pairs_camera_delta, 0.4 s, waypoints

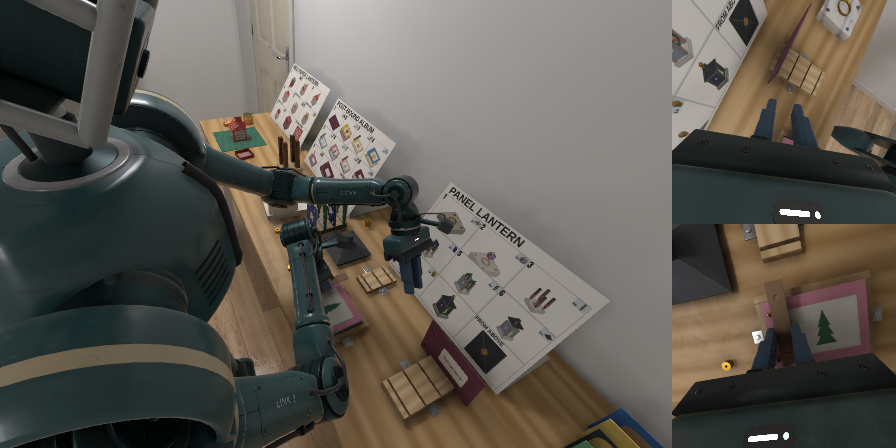R -31 153 817, 24 62 75, 47 60 -65, 21. L 169 134 682, 17 97 19, -72 25 -65, 22. Base. Camera 714, 7 -75 -66

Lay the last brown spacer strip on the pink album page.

R: position x=-18 y=-3 z=+5 grip=-21 | L: position x=+1 y=+0 z=+0 rotation rx=+0.0 ry=-0.1 rz=-0.3 | base forward=-1 left=+0 turn_left=+0.0
